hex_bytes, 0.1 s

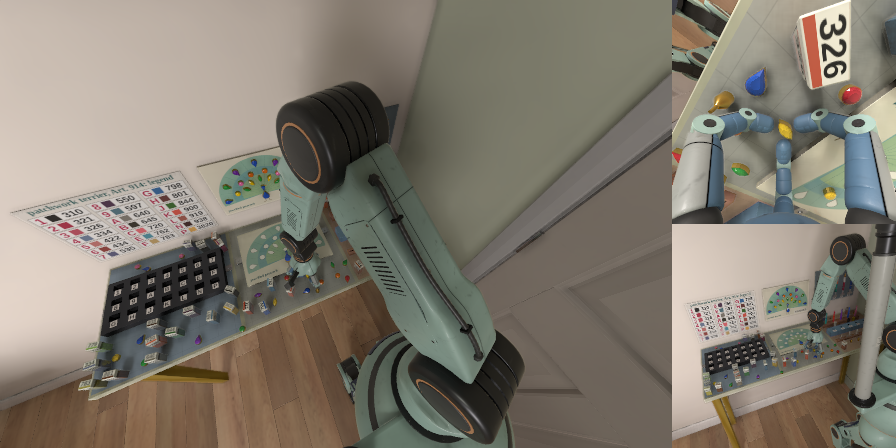R -95 733 315, 0 100 0, -57 0 82, 25, tips 0 -21 133, 18 10 133, -18 10 133. Base. Camera 1532, 0 81 59, 100 0 0

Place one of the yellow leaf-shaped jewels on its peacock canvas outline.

7FF7FC819800800800D1F800800800800800800800800800800800800
